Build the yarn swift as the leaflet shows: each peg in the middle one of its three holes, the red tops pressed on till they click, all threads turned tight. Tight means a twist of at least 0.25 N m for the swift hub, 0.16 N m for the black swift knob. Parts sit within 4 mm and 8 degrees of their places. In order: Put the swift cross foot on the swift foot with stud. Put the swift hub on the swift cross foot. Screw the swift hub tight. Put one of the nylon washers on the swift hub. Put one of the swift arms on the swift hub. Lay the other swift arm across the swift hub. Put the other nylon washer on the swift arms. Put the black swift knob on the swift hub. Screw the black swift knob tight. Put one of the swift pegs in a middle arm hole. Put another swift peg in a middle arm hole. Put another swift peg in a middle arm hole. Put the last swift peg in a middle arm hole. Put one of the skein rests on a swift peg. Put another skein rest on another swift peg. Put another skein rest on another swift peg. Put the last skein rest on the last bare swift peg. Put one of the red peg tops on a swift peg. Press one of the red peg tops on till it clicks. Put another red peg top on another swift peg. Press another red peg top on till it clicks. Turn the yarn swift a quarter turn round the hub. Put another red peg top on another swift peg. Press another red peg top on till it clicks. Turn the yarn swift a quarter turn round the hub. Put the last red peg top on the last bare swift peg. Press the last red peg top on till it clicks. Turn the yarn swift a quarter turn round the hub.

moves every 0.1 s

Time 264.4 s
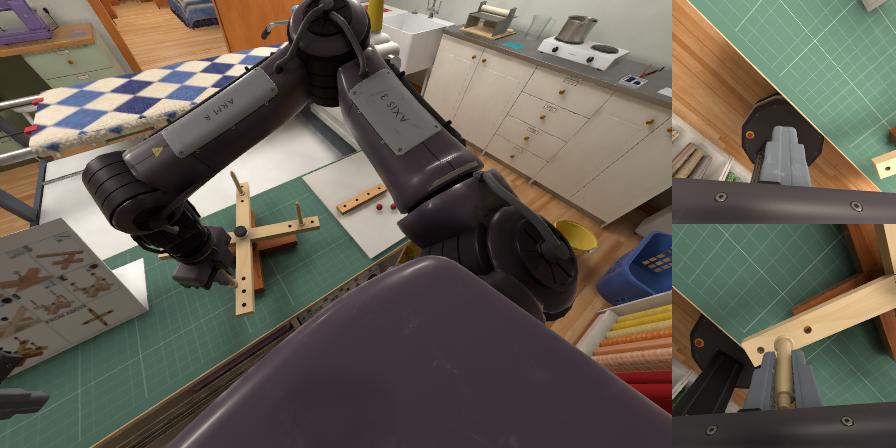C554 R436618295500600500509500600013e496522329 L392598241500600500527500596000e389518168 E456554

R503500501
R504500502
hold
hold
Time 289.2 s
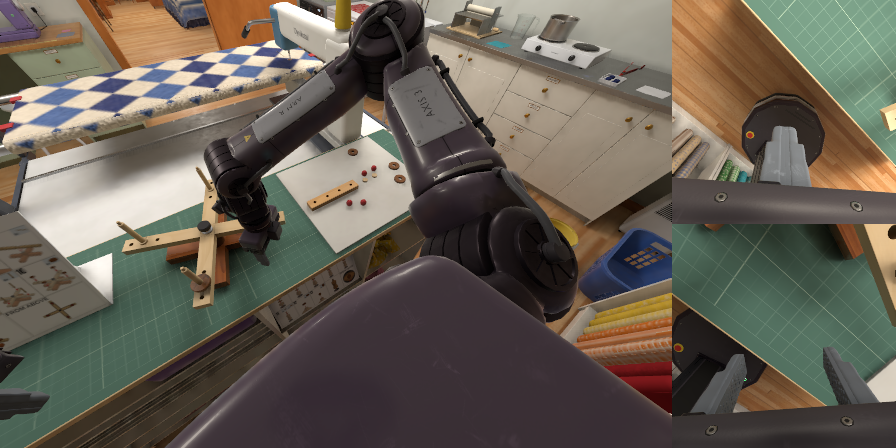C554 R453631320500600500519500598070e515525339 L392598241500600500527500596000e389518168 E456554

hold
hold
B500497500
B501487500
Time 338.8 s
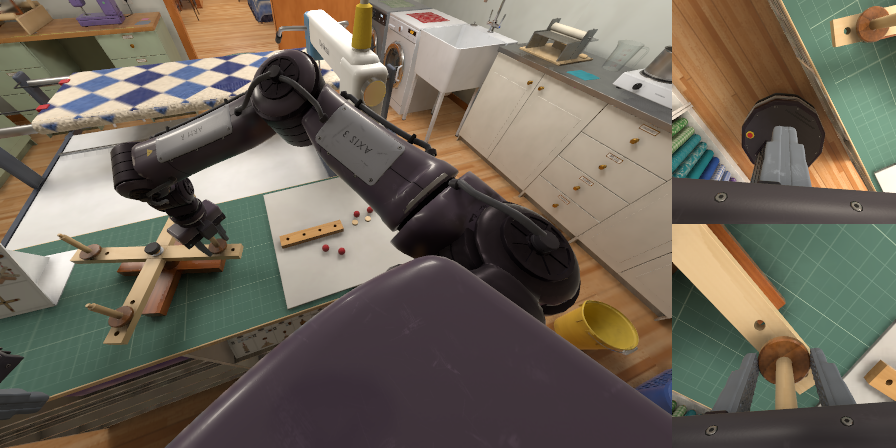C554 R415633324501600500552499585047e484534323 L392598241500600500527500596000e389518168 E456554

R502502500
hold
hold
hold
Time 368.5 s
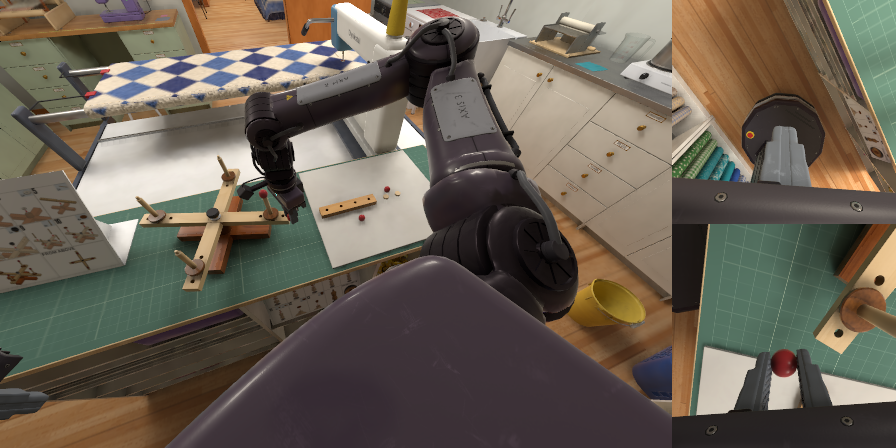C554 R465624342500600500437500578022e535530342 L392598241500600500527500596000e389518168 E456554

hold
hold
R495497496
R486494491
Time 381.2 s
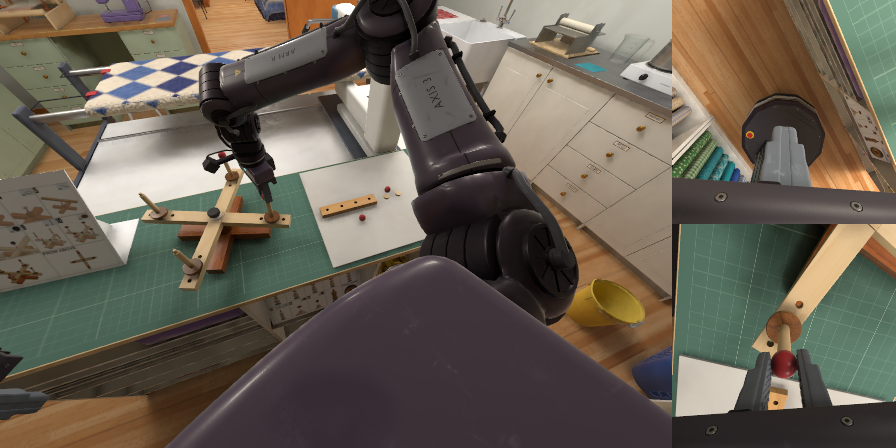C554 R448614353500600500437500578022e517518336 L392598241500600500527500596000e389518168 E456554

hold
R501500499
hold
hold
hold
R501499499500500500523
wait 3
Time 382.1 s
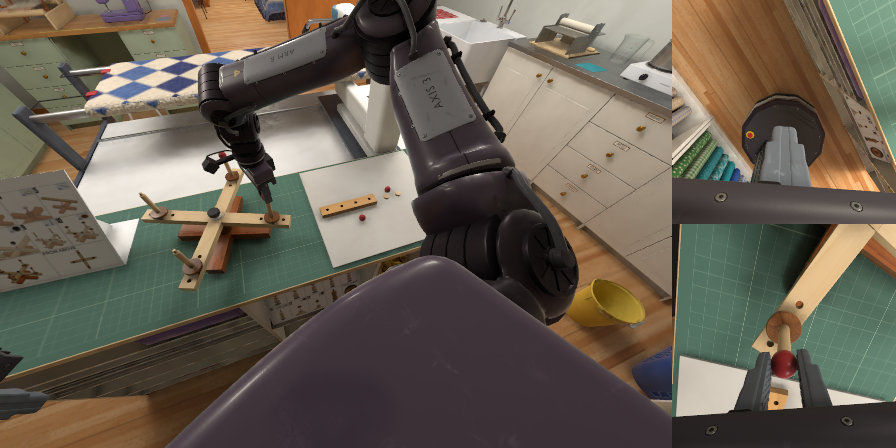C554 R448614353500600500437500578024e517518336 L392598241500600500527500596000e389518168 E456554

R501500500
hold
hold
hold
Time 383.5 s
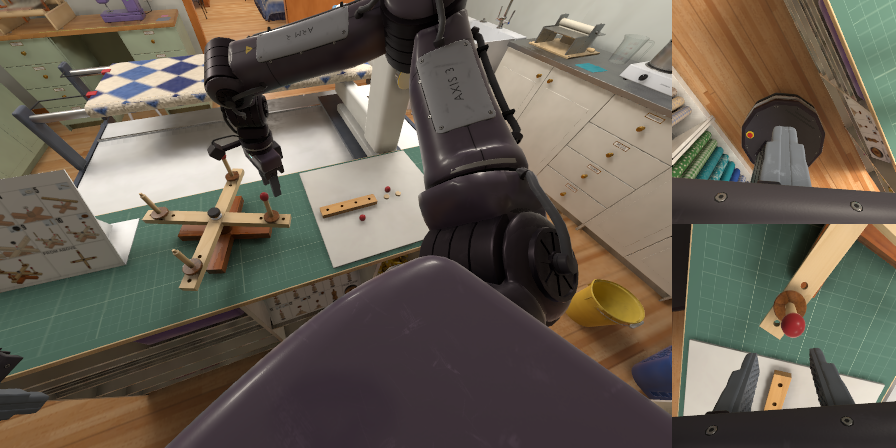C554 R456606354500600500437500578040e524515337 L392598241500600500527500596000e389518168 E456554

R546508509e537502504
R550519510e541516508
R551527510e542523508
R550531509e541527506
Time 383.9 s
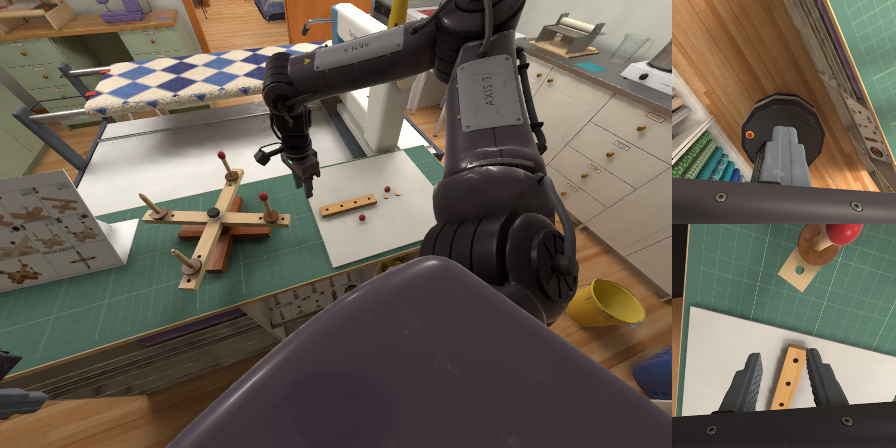C554 R477615359500600500437500578039e542520339 L392598241500600500527500596000e389518167 E456554

R550532508e539530503
R550532509e539530499
R549532509e538529495
R549531508e536530492
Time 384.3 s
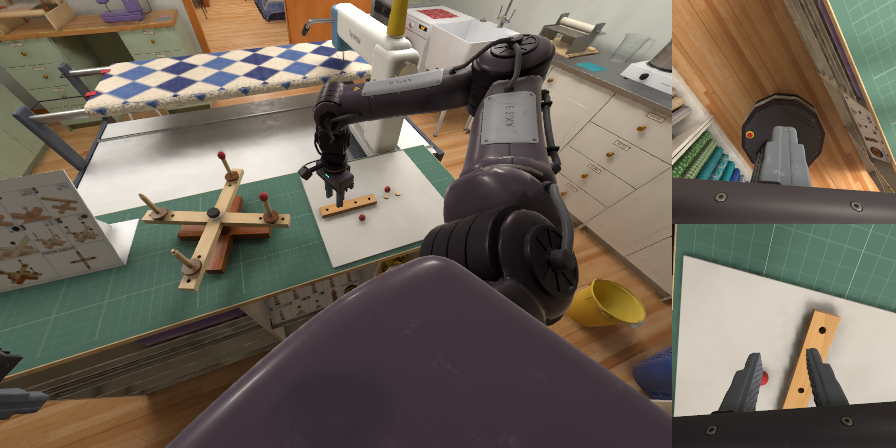C554 R498630363500600500437500578039e561533338 L392598241500600500527500596000e389518168 E456554

R548531509e535528489
R547530509e531523487
R540525507501500500500e525519488
R531519505
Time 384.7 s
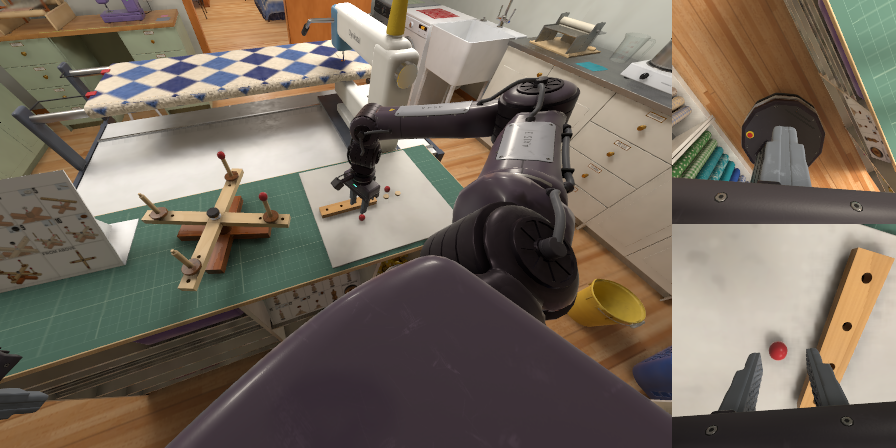C554 R517642367500600500437500578039e575544333 L392598241500600500527500596000e388518168 E456554

R521513503
R511507501
R505502500
hold
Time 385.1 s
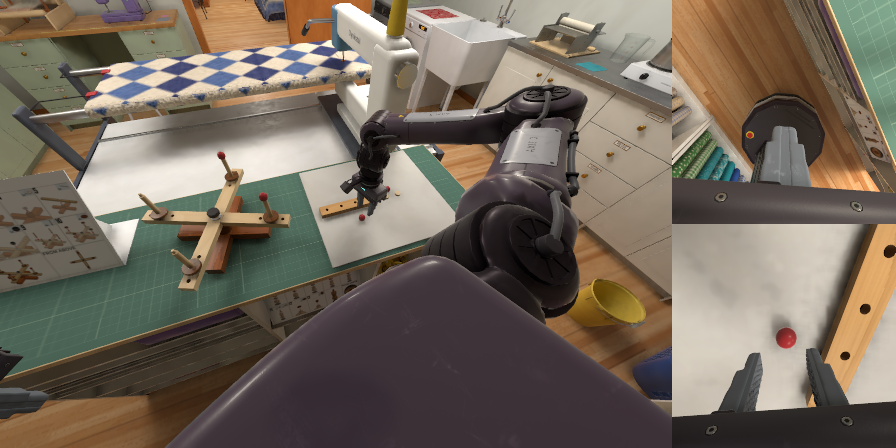C554 R521645368500600501437500578039e578546331 L392598241500600500527500596000e388518168 E456554

hold
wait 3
R499498498
hold
hold
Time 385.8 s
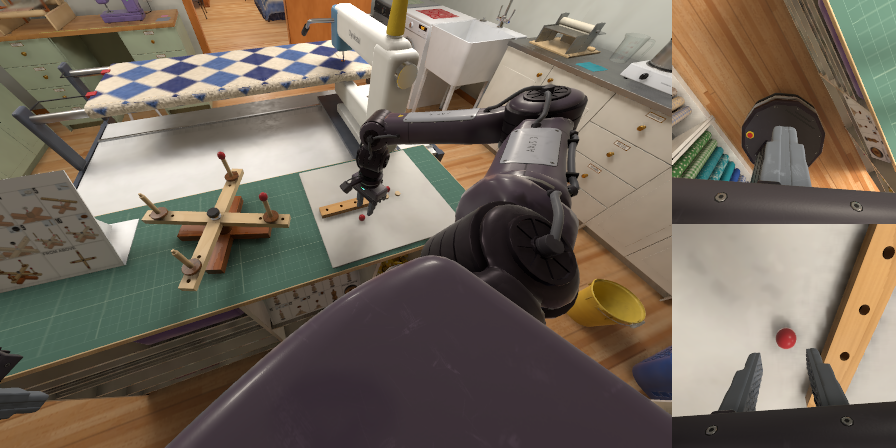C554 R521645368500600501437500578039e578546331 L392598241500600500527500596000e388518168 E456554

hold
R499504499
R498510499
R498517498
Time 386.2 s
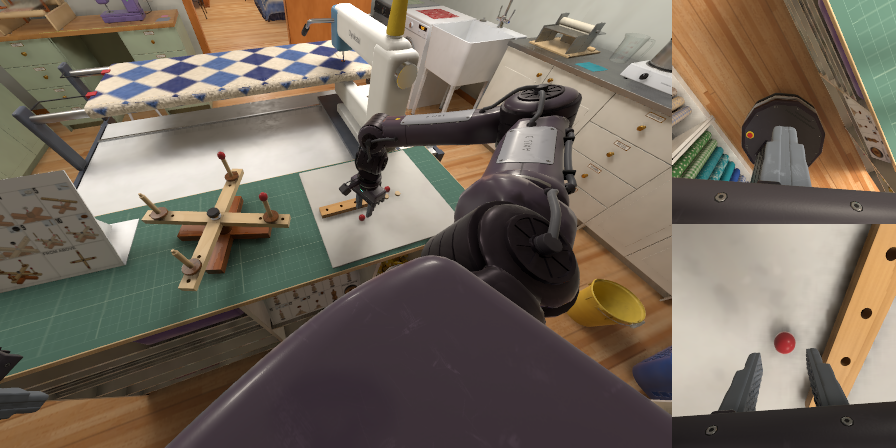C554 R520648368500600501437500578039e577546332 L392598241500600500527500596000e388518168 E456554

R498521498499500500500e490506506 Le500498502
R498520499
R499517498
R499510499
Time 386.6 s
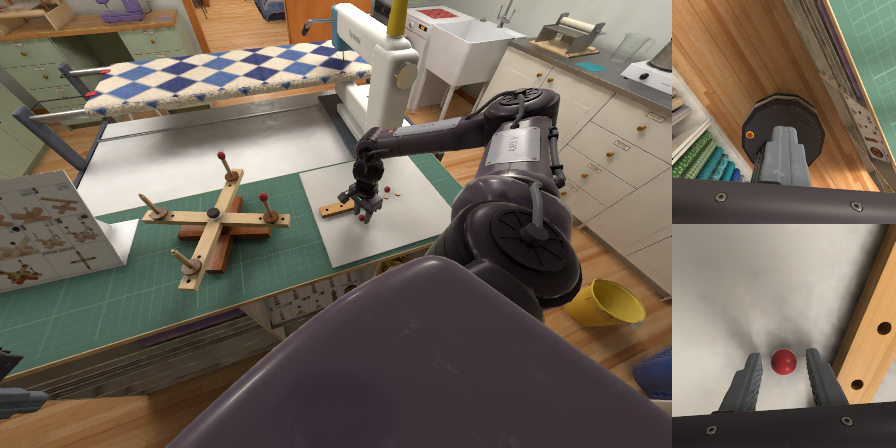C554 R520657368500600499437501578039e573548334 L392598241500600500527500596000e389518168 E456554

R500504499
R500501499
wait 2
R500499499500500500460
hold
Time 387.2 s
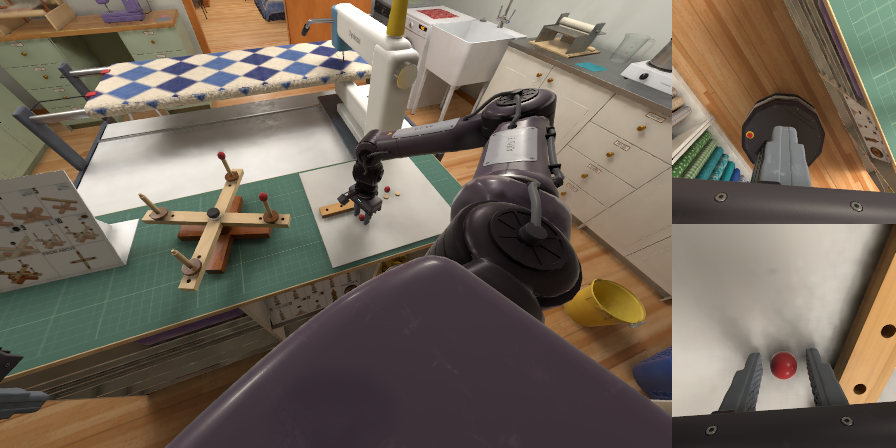C554 R520658368500600499437500578039e573549334 L392598241500600500527500596000e389518168 E456554

hold
hold
hold
hold
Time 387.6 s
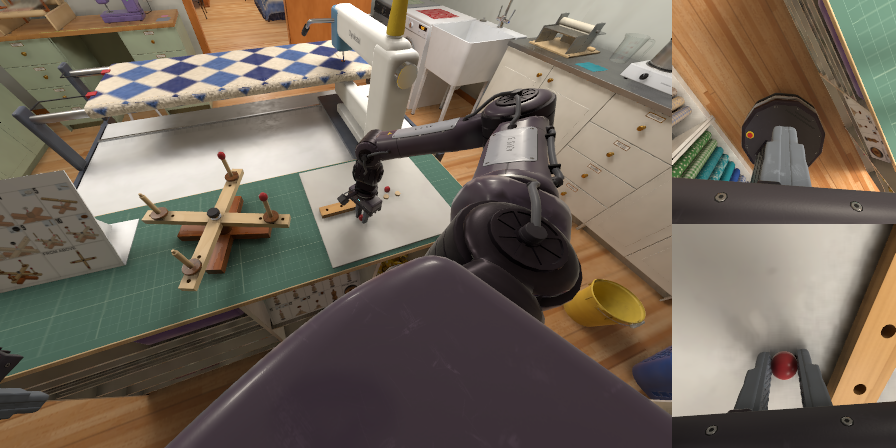C554 R520658368500600499437500578022e573549334 L392598241500600500527500596000e389518168 E456554

hold
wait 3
R501495499
R500491498
R494485496
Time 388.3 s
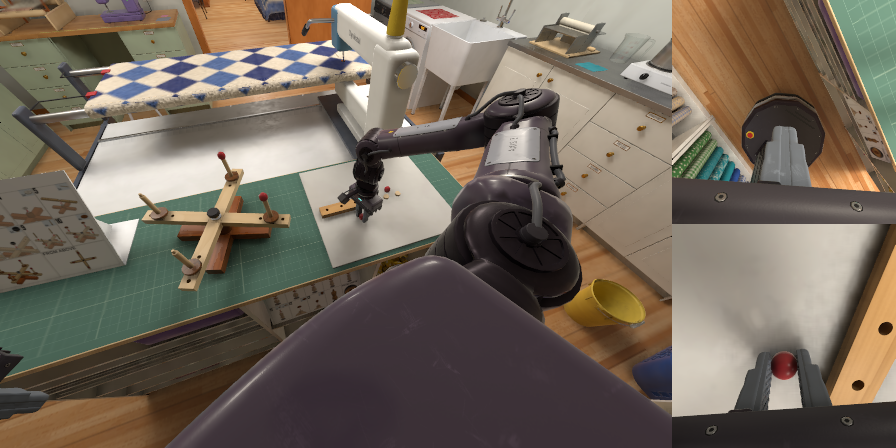C554 R520656368500600500437500578022e574548334 L392598241500600500527500596000e389518168 E456554

R488480492
R477476487
R466475482
R458475478
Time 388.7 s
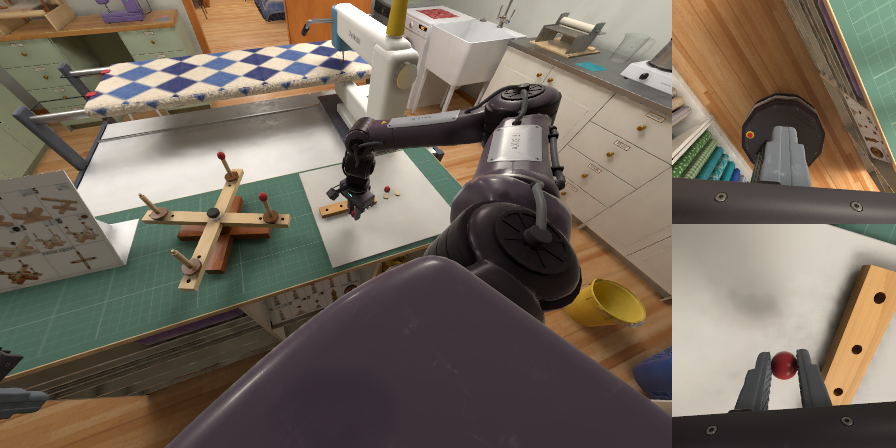C554 R510647363500600500437500578022e571547335 L392598241500600500527500596000e388518168 E456554

R452474476e470491515
R451474474500501500500e464487515
R452475474
R452475474
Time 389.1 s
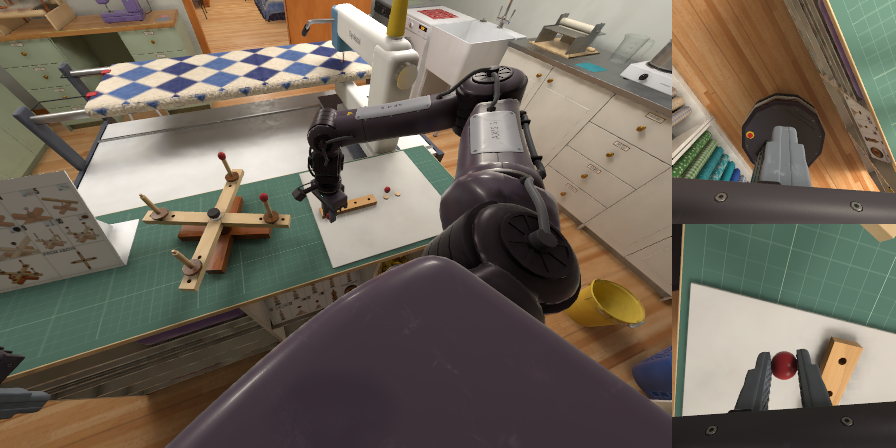C554 R489636352500600500438500578022e558543341 L392598241500600500527500596000e389518168 E456554

R451475474e454480509
R452476475e452472505
R451475475e449470500
R451477474e448474496
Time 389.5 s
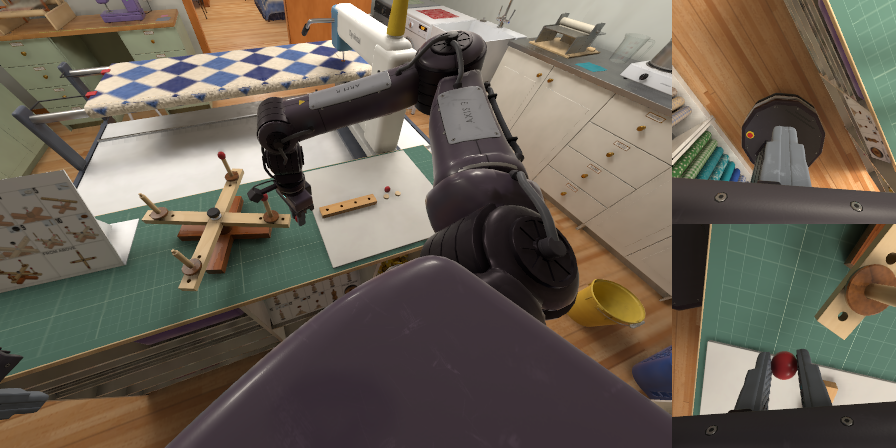C554 R467625341500600500438500578022e537532343 L392598241500600500527500596000e389518168 E456554

R451479474e449482493
R451482474e449486489
R450483474e447483483
R450482474e449486480
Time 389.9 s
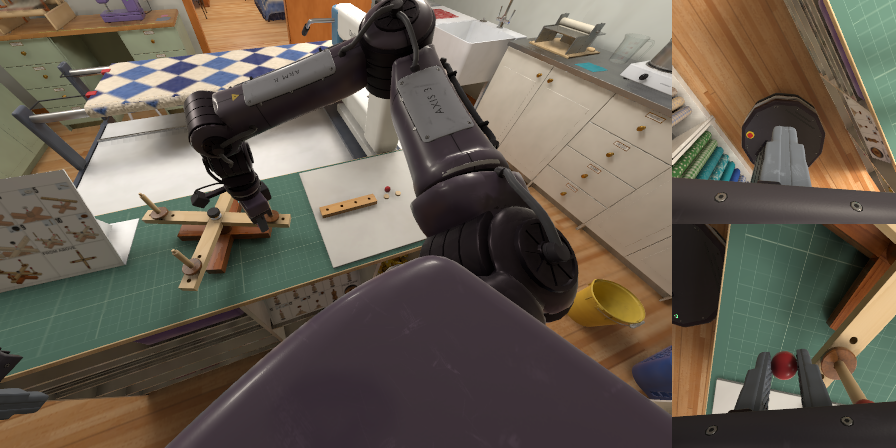C554 R445617330501600500438501578022e515523338 L392598241500600500527500596000e389518168 E456554

R450483474501500501500e451493478
R450484474e452490472
R450484474e452489466
R450485474e453496463
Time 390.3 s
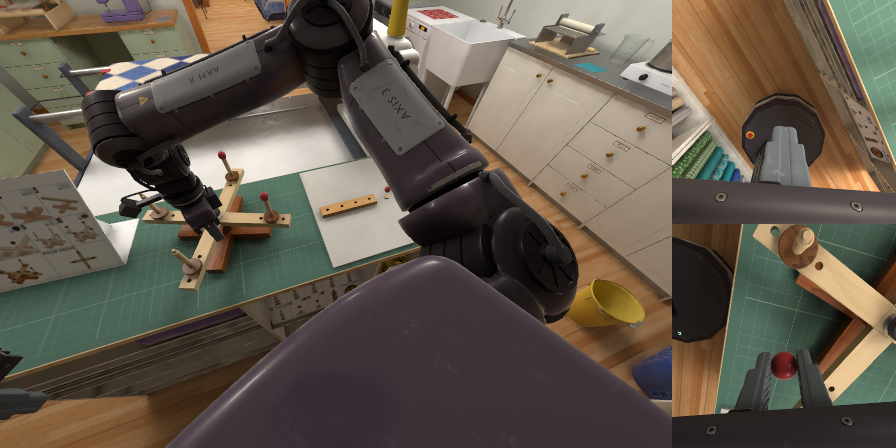C554 R423610318500600501438500579022e494519326 L392598241500600500527500596000e389518168 E456554

R453488475e456503462
R460493479
R468497483
R480499489
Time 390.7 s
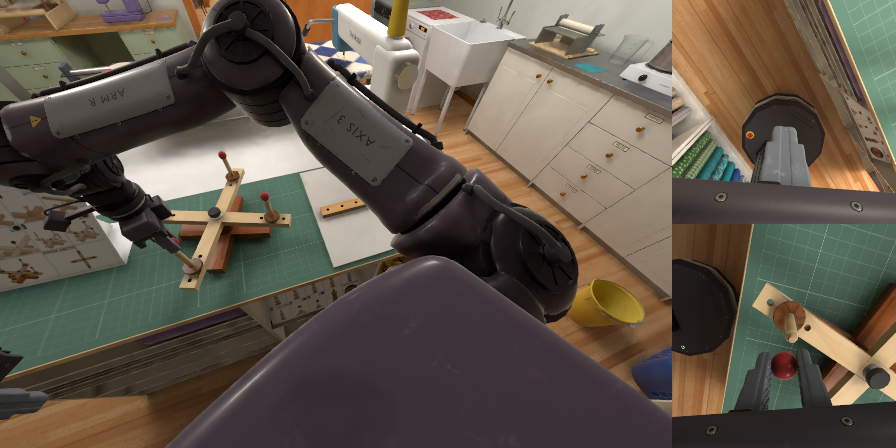C554 R404607309500600501438500578022e478521311 L393598241500600500527500596000e390518168 E456554

R490500495
R498500498
hold
hold
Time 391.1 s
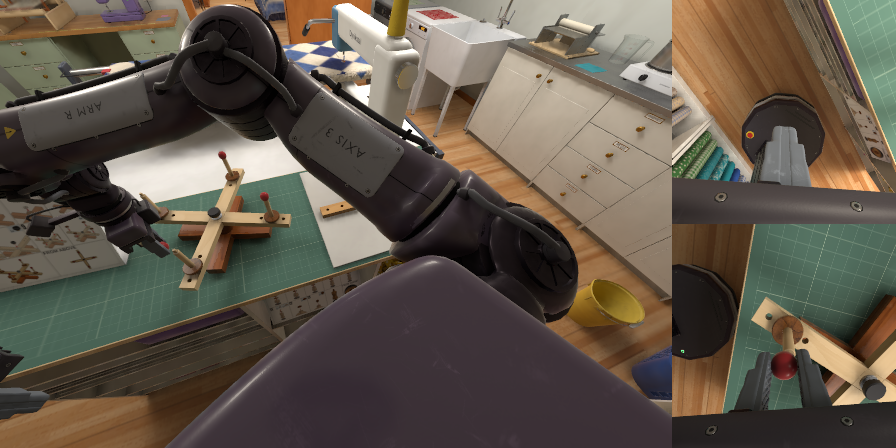C554 R401607307500600501438499578022e476522307 L393598241500600500527500596000e390517168 E456554

hold
hold
hold
R503500501
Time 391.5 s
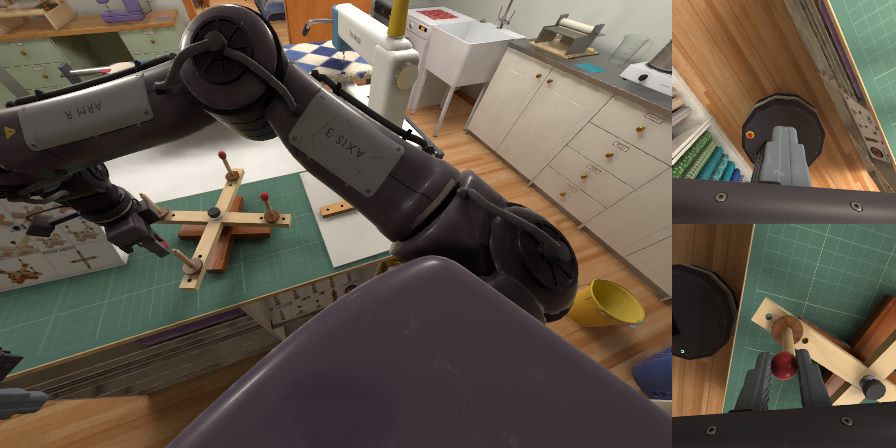C554 R401607307500600501438499578022e476522307 L393598241500600500527500596000e390518168 E456554

R504500502
R504500501
hold
hold
R503502501
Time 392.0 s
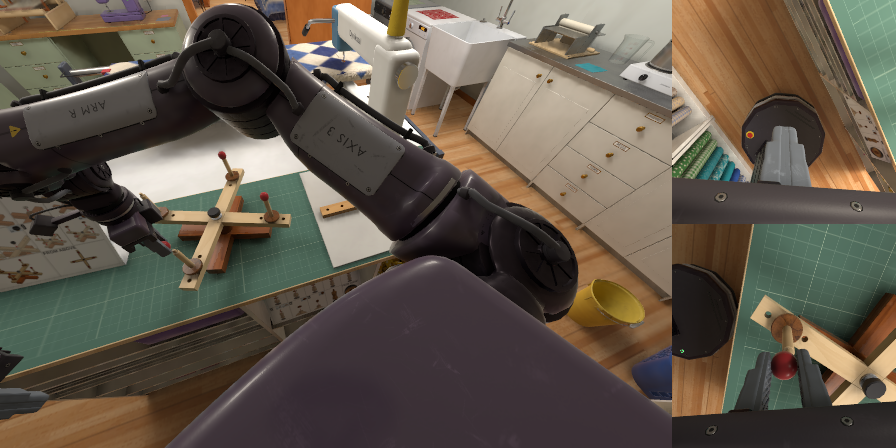C554 R401607308500600501438499578022e476522308 L393598241500600500527500596000e390518168 E456554

R503505503499500500500
R503507504
R503507504499500500500
R503505503
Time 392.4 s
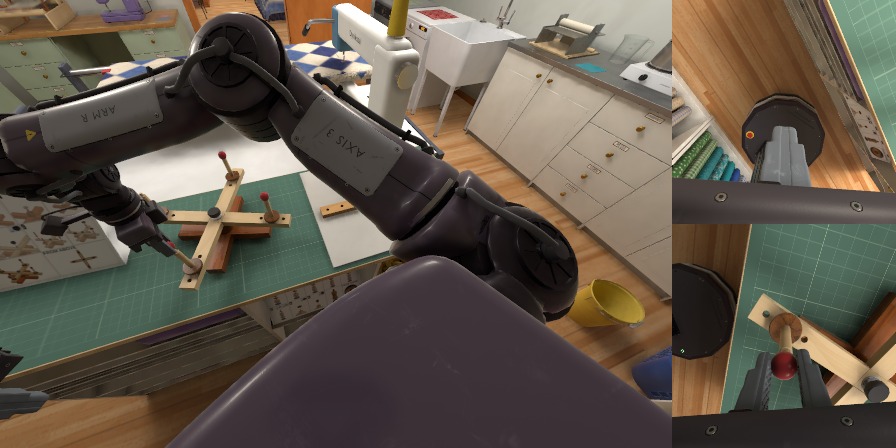C554 R402610309500600499438501578022e476523309 L393598241500600500527500596000e390518168 E456554

R502503501
hold
hold
hold
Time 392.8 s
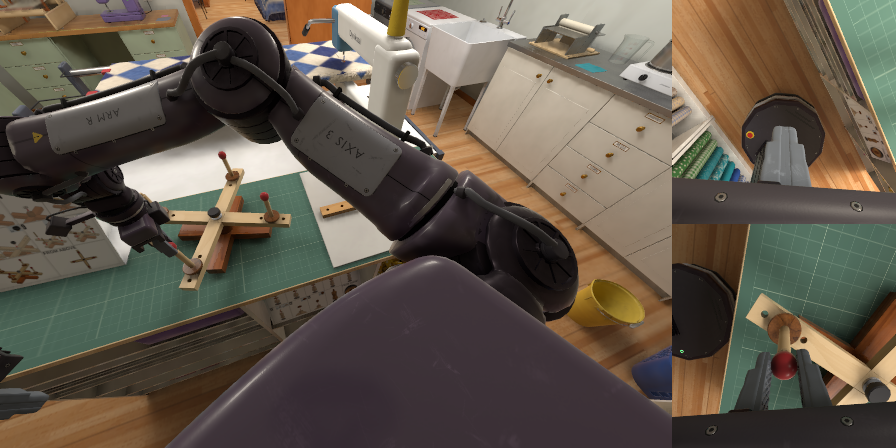C554 R402611310500600499438501578022e476524309 L393598241500600500527500596000e390518168 E456554

R503501500
R503502500
R502504500
R502505499
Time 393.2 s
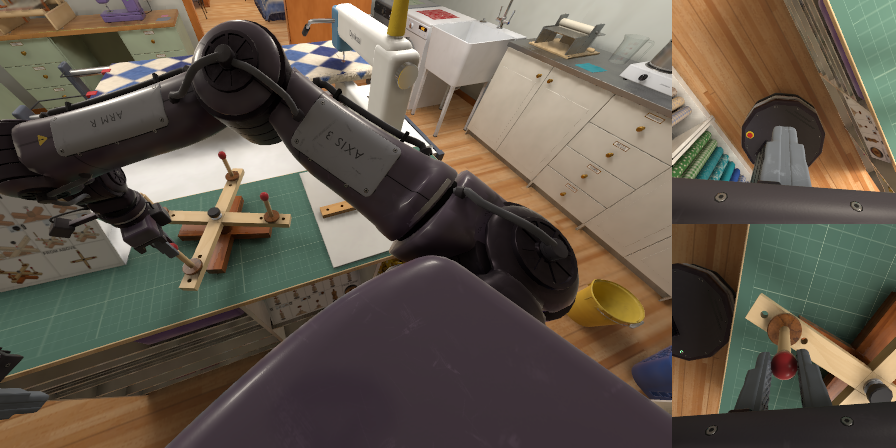C554 R402612310500600499438501578022e476525310 L393598241500600500527500596000e390518168 E456554

R502504499
R502502500
R502501500
hold
hold
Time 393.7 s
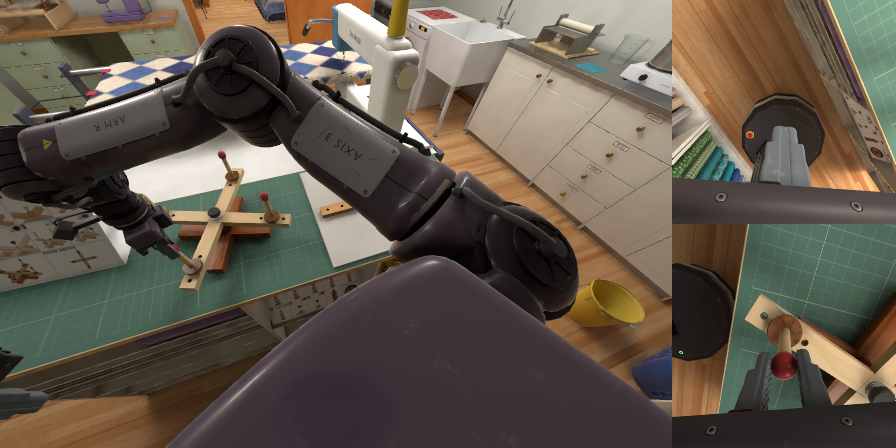C554 R402614309500600499438501578022e476526310 L393598241500600500527500596000e390518168 E456554

R503499500500500500520
hold
hold
hold
hold
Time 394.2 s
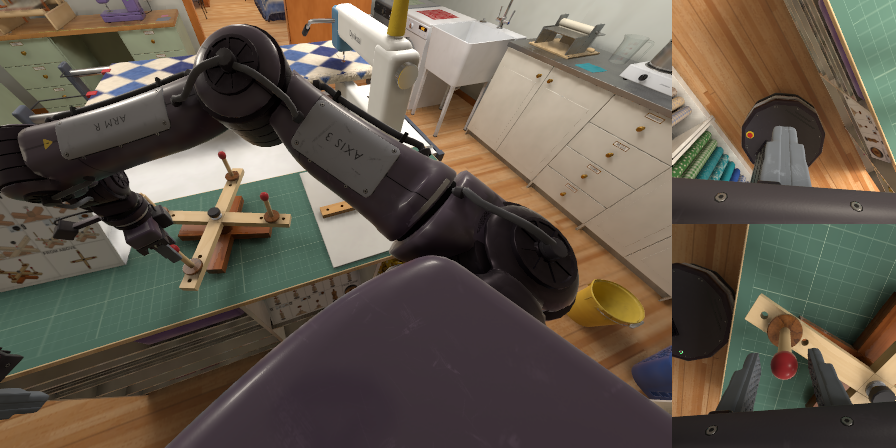C554 R402614309500600499438501578042e476525310 L393598241500600500527500596000e390518168 E456554

hold
R502501500
R502507500
R502515500
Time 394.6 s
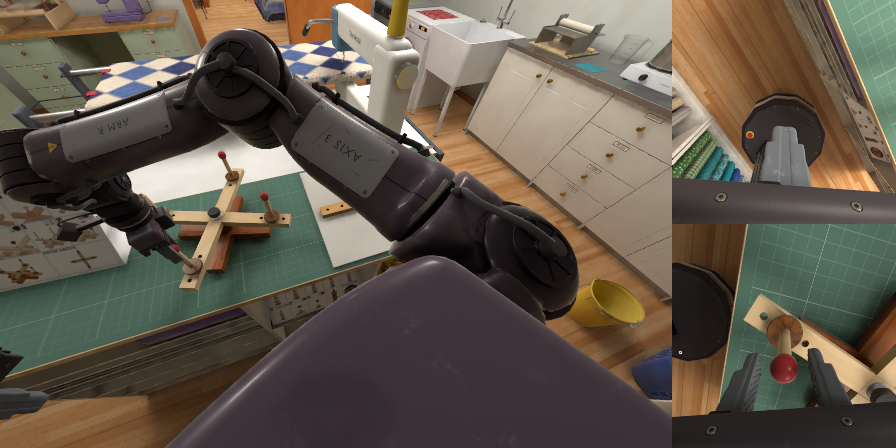C554 R402616310500600499438501578042e476526310 L393598241500600500527500596000e389518168 E456554

R502525500
R502531500
R502528500501501500500
R502521500
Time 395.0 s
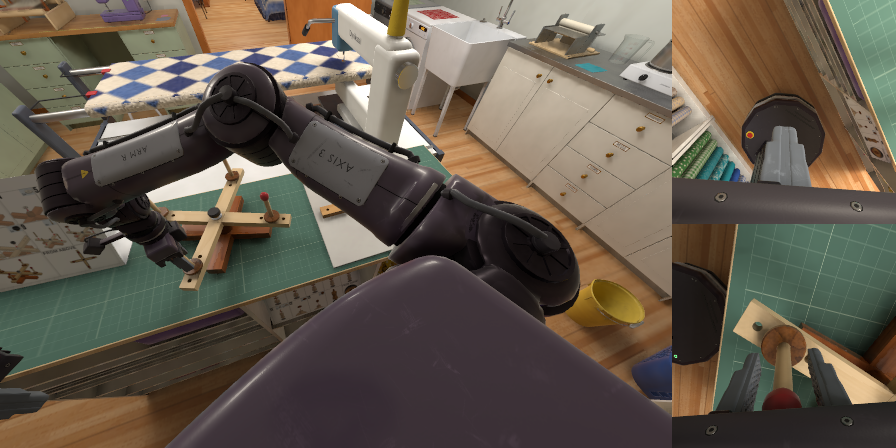C554 R402628310501600500439500579042e474533310 L393598241500600500527500596000e390518168 E456554

R502515499
R502511499
R502511500
R502511500
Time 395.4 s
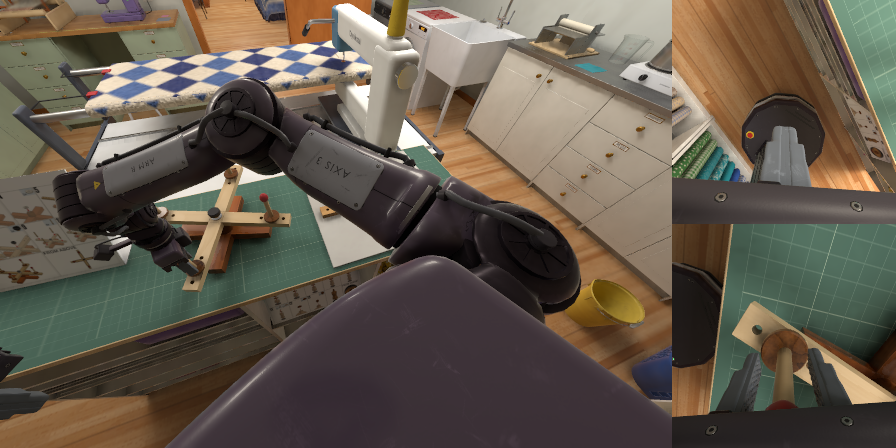C554 R402633310500600500439500579042e473537311 L392598241500600500527500596000e389518168 E456554

R503511500
R503512501
hold
hold
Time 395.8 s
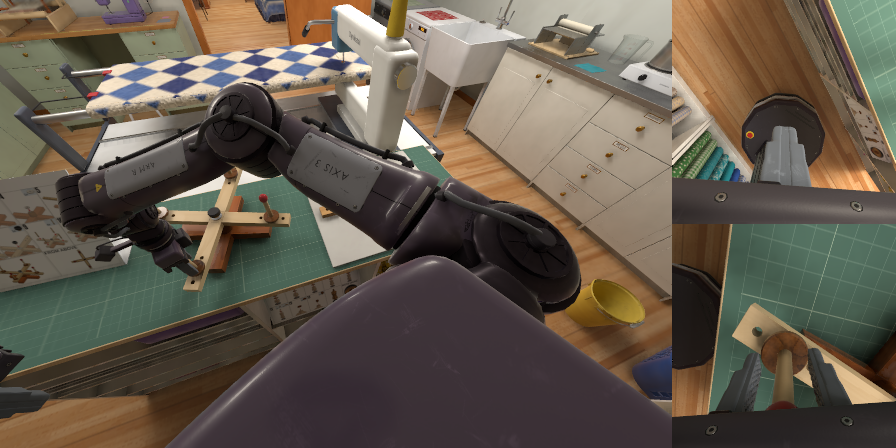C554 R401634310500600501439499579042e472538311 L392598241500600500527500596000e389518169 E456554

hold
R504506501e499502499
R504502501e501498501
R504494501e501495500
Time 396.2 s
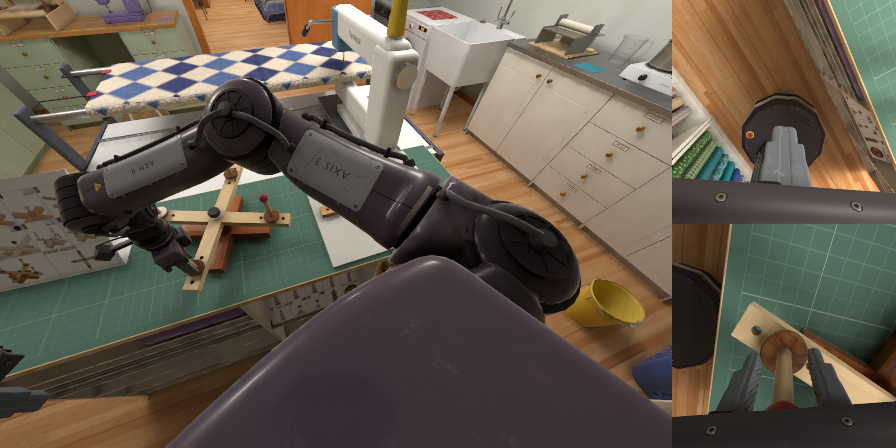C554 R402633310500600500439500579042e473537310 L392598241500600500527500596000e389517169 E456554

R503485500
R502475499
R503468499
R503467499
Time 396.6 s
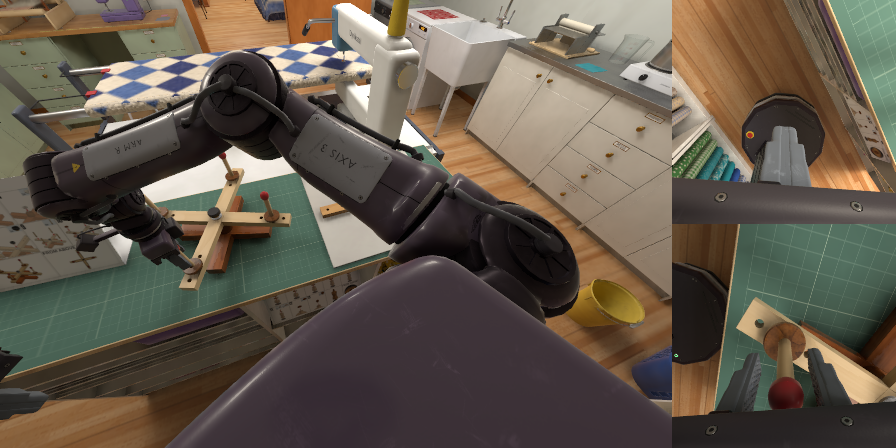C554 R402622310500600500439500579042e475531310 L393598241500600500527500596000e390518168 E456554

R502469500
R502478500
R502488500
R502495500
